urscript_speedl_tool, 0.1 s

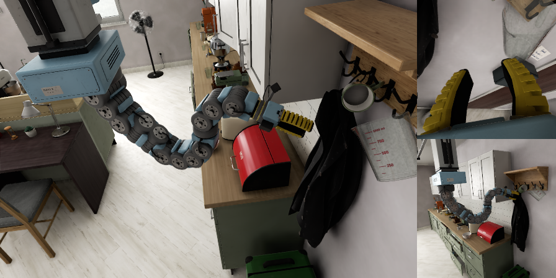R 235 477 607, 88 34 -33, 8 -79 -60, 47. Base. Camera 2041, -7 62 78, 99 11 0

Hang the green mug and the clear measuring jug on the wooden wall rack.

halt
